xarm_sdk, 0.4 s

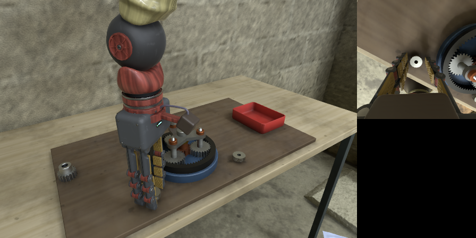R 564 34 38, 1 -1 -100, 5 -100 1, 42. Base. Camera 349 308 367, 43 -78 -46, -88 -47 -3
arm.set_servo_cartesian([564.0, 33.7, 37.7, 179.6, -0.4, 3.1])
arm.set_gripper_position(273)
base.move(0.0, 0.0, 0.0)

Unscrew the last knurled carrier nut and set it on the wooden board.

arm.set_servo_cartesian([564.1, 33.3, 50.6, 179.6, -0.4, 2.3])
